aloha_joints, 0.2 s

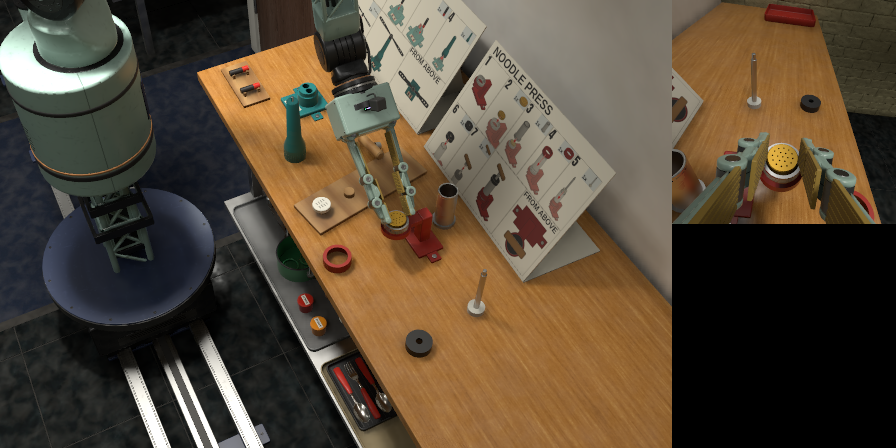R joints 42 47 127 -126 48 -6, 468 -665 928, -2 -79 -61, -100 3 0, 39. Torso joints 161. Camera -123 -1591 2241, 28 56 -78, 90 -44 0
[0.730, 0.821, 2.220, -2.206, 0.846, -0.103, 0.22, 0.161]

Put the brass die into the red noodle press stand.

[0.730, 0.824, 2.220, -2.210, 0.849, -0.097, 0.30, 0.161]
